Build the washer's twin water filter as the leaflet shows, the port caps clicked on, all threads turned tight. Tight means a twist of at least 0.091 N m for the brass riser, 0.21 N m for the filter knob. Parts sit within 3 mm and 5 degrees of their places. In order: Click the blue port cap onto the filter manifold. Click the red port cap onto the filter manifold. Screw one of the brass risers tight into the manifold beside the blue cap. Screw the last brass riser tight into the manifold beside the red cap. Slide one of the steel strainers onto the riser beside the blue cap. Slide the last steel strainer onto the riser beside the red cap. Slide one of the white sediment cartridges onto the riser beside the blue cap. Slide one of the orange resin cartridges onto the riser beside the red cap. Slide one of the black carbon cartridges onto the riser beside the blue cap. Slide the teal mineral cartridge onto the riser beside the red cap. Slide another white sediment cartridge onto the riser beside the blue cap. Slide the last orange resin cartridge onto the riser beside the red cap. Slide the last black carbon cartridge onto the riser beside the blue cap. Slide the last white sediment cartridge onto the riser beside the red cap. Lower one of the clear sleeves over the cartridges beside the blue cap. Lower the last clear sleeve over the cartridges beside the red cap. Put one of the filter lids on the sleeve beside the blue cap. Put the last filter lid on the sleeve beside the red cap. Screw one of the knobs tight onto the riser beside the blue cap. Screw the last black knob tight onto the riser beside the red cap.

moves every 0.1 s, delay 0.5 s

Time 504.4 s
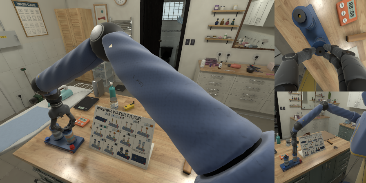C530 R382650391500600500591500541020t500476676i515518677m485518677e477515353

R501499500500553500500
R501499500499552500500
R501499500499551500500e500521504
R501499500500551500500
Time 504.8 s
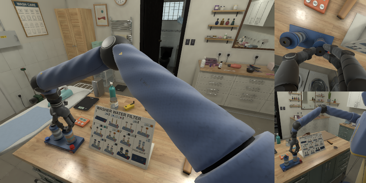C530 R382650391500600500596501472019t500476676i515517677m485518677e481525359

R501499500500551499500
R502499500500550500500
R502499500500550500500
R502499500500550500500
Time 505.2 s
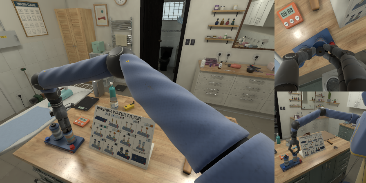C530 R382650391499600500546500411019t500476676i515517677m485518677e484534362

R502499500500549500500e498513500
R502499499500549500500
R502499499500548500500
R501500500500547500500t500508497i500490497m500490497
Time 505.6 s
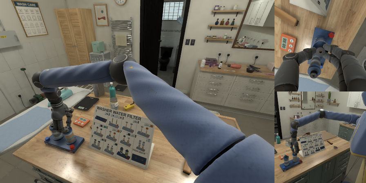C530 R382650391500600500471500404019t500477676i515518677m485519677e486542365

R502499500500545500500
R502499499500545500500
R501500500500546500500
R501499500500546499500e494493497
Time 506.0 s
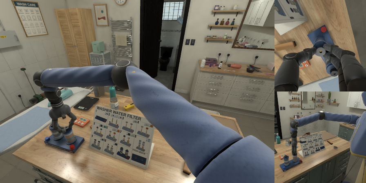C530 R383650391499600500409500458019t500478676i515519678m485519678e487548366

R501499500500546500500
R501499500500546500500
R502499500499546500500
R502500500500544500500e497491498
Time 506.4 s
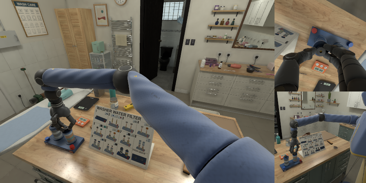C530 R383650391499600500402499517019t500477676i515519678m485519678e487552366

R502499500500537500500e497482498
R502499499500529500500e496482497
R502499499500516500500
hold
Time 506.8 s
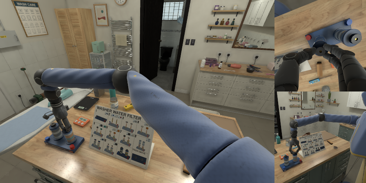C530 R382650391500600500436500577019t500477676i515518678m485518678e487552365

R502499500
hold
Rt500507498i500494498m500495498
R502499499501498500500t500502500i500498500m500499500e497495498
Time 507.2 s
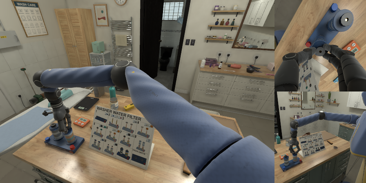C530 R382650391500600500475500597019t500477676i515518678m485518677e486545365

R502499499501494500500t500499500i500501500m500501500e495492497
R502499499500484500500t500498500i500502500m500502500
R502499499500472500500t500497500i500503500m500503500
R501499499501461500500t500496500i500505500m500506500e493486495
R500498499501453500500t500495500i500507500m500507500
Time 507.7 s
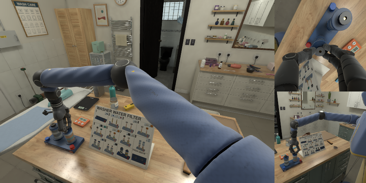C530 R382650391500600500475500597019t500476676i515518678m485518677e486544365

R500498498500450500500t500498500i500507500
R500498498500450500500t500501500i500504499
R500498499501449500500i500501500m500502500e491481492
R500498499501448500500t500501500
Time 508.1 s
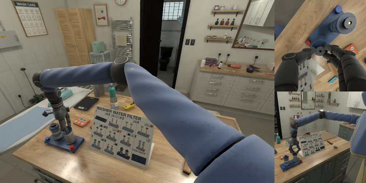C530 R383650391500600500447500585025t500473676i515522678m485520678e485539364

R500497499500448500500
R500498499500448500500i500499500
R500499499501448500500e489482489
R500499499501448500500
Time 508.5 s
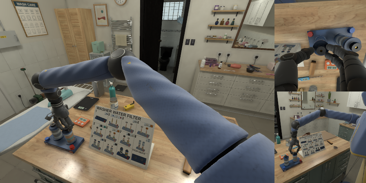C530 R383650391500600500403500524034t500471676i515528678m485526678e484531362

R500498499500448500500
R499498499500448500500e488483486
R499498499501448500500
R500498499501448500500
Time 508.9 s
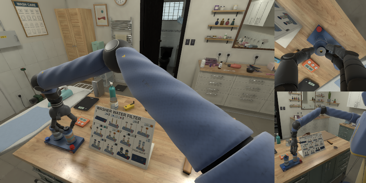C530 R383650391500600500415500447034t500471676i515528678m485527678e481522358

R500499498500448500500
R500499499500449500500e486487484
R500498499500452501500
R500498498500456501500e493496493
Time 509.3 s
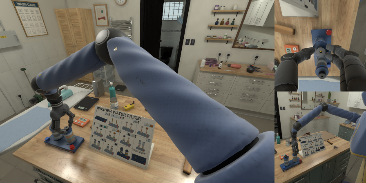C530 R383650391500600500479500402034t500471676i515528678m485527678e476512351

R500499498501458500500e497503499
R500499499501459500500e499506502
R500499499500459500500e501505502
R501499499500458500500e500505502
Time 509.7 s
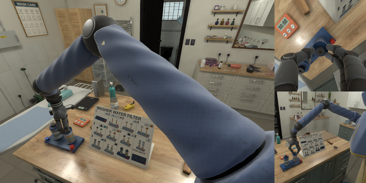C530 R383650391500600500555500416033t500471676i515528678m485527678e471505345

R501499498500458500500e498503500
R500498498500459500500e497503499
R500498498501458500500e499504501
R501499499501458500500e500505502
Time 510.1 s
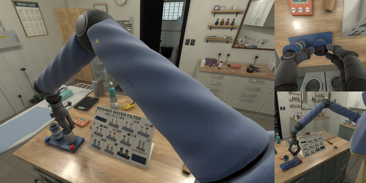C530 R382650391500600500594500467033t500471676i515528678m485527678e471505344

R501499499500459500500e499505501
R501499499500459500500e499505501
R500498499500461500500t500504500i500495500m500496500e501506503
R500498499500466500500e503510507
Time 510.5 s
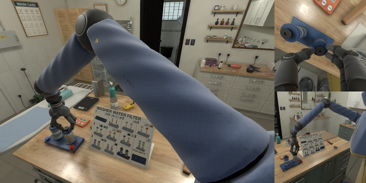C530 R382650391500600500595500530033t500471676i515528678m485527678e471504344

R501499499500475500500t500504500i500495500m500496500e504512509
R501500498500488500500t500501500i500495500m500496500
R501500499t500499500i500495500m500496500e501509505
R500499499i500495500m500496500e500509504
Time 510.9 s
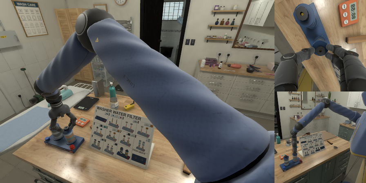C530 R383649391500600500553500585032t500472676i515527678m485527678e471504344

R500499499500506500500i500500499m500496500
R500499499500517500500m500496500
R500499499500531500500t500502500i500497500m500499500
R500499499500543500500t500506498i500494499m500497499
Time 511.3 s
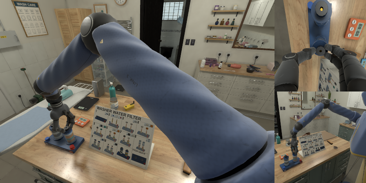C530 R383650391500600500532500595025t500475676i515521678m485522678e473507347

R500499499500550500500t500510497i500490498m500494498
R501499499500552500500t500511496i500491497m500492497
R501499499500553500500t500511496i500490497m500492497
R501499499499553500500
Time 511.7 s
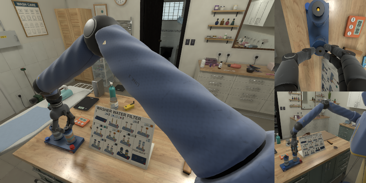C530 R383650391500600500549500587023t500473677i515521678m485519678e475510350

R501499499499552500500
R501499500500552500500
R501499500500553500500
R501499499500553500500
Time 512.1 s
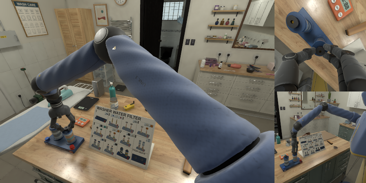C530 R382650391500600501596500529020t500475676i515518678m485518678e480519356

R501499500499552500500
R501499500499551500500e499520503
R502499500500550500500
R502499500500550500500
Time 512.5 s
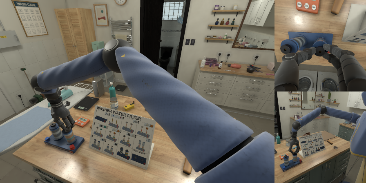C530 R382650391499600500587501451019t500475676i515517678m485518677e483529361

R502499500500550500500
R502499500500550500500
R502499500500550500500
R502499499500549500500e498515500
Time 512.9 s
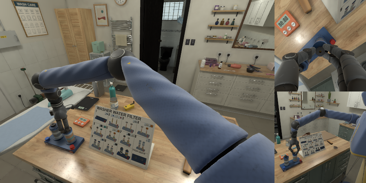C530 R382650391500600500526500404019t500476676i515517678m485518678e485537363

R502499499500548500500
R502499499500548500500
R503499500500547500500
R502499500500545500500e498503499
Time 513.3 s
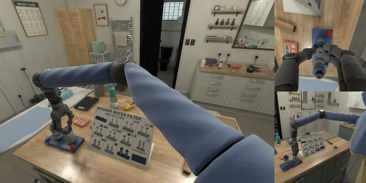C530 R383650391500600500452500412019t500476676i515517678m485519678e486545365

R502499499500546499500e496497498
R502499499500546499500e496500498
R502499500500546500500
R502500500500546500500
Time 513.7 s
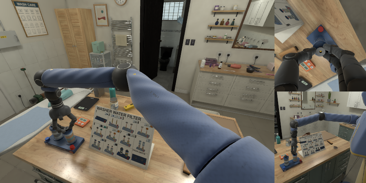C530 R383650391499600500403499476019t500477675i515518678m485519678e487551366

R502500499500546499500e495498498
R502500499500545499500
R502499499500540499500e495490497
R502499500500534500500e496480497
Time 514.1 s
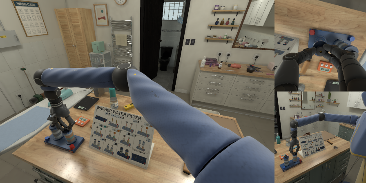C530 R383649391499600500407500536019t500477675i515518678m485519678e487550366

R503499500500521500500e496483497
R503499499500508500500
hold
hold
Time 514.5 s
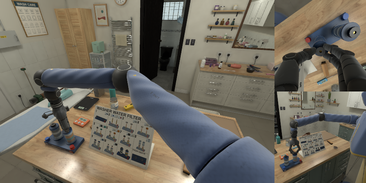C530 R382650390499600500451500587019t500477676i515518678m485519677e487549365

R503499499500498499500t500506499i500493498m500494499
R503499499500494499500t500501500i500498500m500499500e493495496
R503499499500485500500t500499500i500501500m500501500
R502499499500474500500t500498500i500502500m500503500
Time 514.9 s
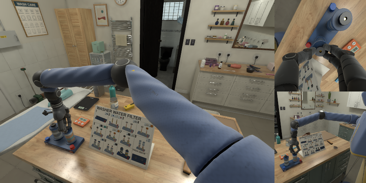C530 R382650390499600501476499597019t500477676i515518678m485518677e487544365

R502499499500461500500t500497500i500503500m500504500e493487495
R501499498500452500500t500495500i500506500m500508500
R500499498501449500500t500494500i500508499m500507500
R500499498501449500500t500498500i500507499
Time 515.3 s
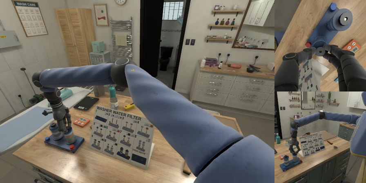C530 R383650390500600500469500595020t500476676i515519678m485519678e487542365

R500499498500448499500i500504499m500503500e492483492
R500498499500447499500i500501500
R500498500501447500500i500499500e489481490
R500498500501447500500
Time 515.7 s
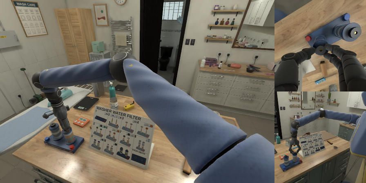C530 R383650391500600500420500560031t500471676i515526679m485524678e485535363

R500498499500447500500
R499498499500447500500e489482488
R500498500500447500500
R500498498501447500500
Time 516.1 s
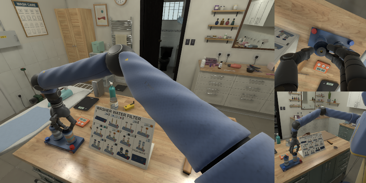C530 R383650391500600500401500485036t500470676i515530678m485528678e483526360

R499499498501447501500e488483486
R500498499500447500500
R500499498500446500500
R500499499501447501500
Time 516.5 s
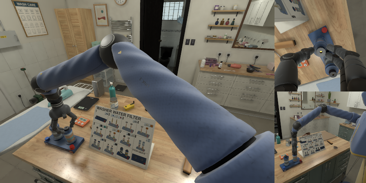C530 R383650391500600500443500418036t500470676i515529678m485528678e478517355

R500498499501452500500
R500498499500457500500e492498493
R500499498500459500500e496502498
R501499499500459500500e498503500
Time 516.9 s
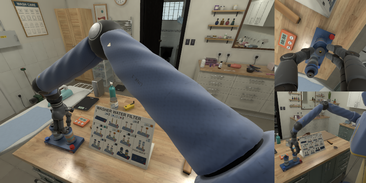C530 R383650391500600500522500402036t500470676i515529678m485528678e474508348

R500499499500459500500e499505501
R500499499501459501500e499505502
R501499498501460500500e500504501
R501498499500460500500e499505502
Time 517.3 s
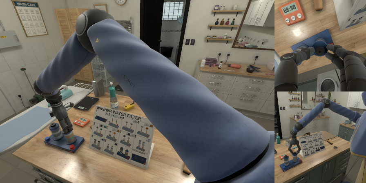C530 R383650391500600500581500441036t500470676i515529678m485528678e471504344

R500498499500459500500e500506503
R501498499500460500500e499505502
R501499498500462500500t500504500i500496500m500496500e501507504
R500499499501466500500e503510507
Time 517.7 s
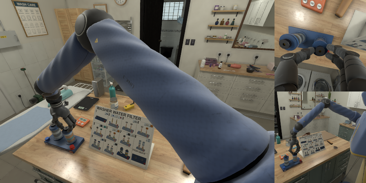C530 R383650391500600500600500500036t500470676i515529678m485528678e471504344

R500499499501475500500t500504500m500496500e503511507
R500499498500488500500t500499500i500496500m500496500
Rm500496500
R500499499i500496500m500496500e501508504
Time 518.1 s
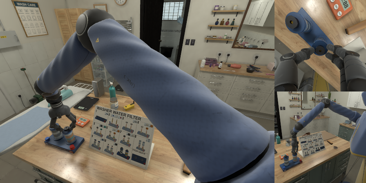C530 R383650391500600500581500558036t500470676i515529678m485528678e471504344

Ri500496500m500496500e502510506
Rm500496500
Ri500501500m500496500
Rm500496500
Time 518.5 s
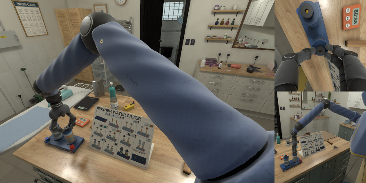C530 R383650390500600500560500580028t500473676i515524678m485523678e472506346

R500499498500506500500i500501500m500501500
R500499498500518500500t500505499i500495499m500496499
R500499499500531500500t500514496i500488497m500490496
R501499500500544500500t500522492i500482494m500482493
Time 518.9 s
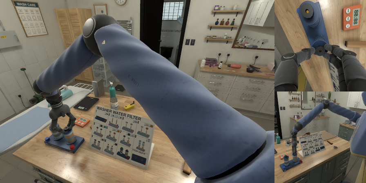C530 R383650391500600500561500580025t500472676i515521678m485519678e473507347

R500499500500551500500t500523490i500482493m500481492
R501499501500554500500t500524490i500481493m500481492
R501499501500554500500
R501499501500554500500t500524490m500483493
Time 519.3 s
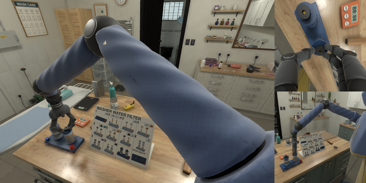C530 R383650391500600500575500567023t500474676i515521678m485518678e475510350

R502499501500554500500
R503499502499554500500
R503499502499553500500e504522507
R504499501500553500500
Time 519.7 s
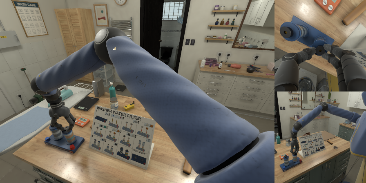C530 R382650390500600500600500496018t500475676i515519677m485514677e480519356

R505499501500552500500
R505499501500551500500
R505499500500551499500
R506499499500551499500
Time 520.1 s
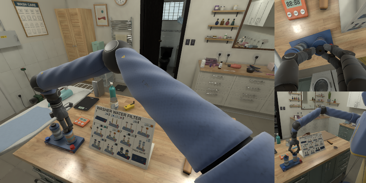C530 R382650390500600500557500418018t500476676i515519677m485515677e483529361

R506499499500550500500e501518503
R505499499500549500500e501515502
R504499498500549500500
R504500498499549500500
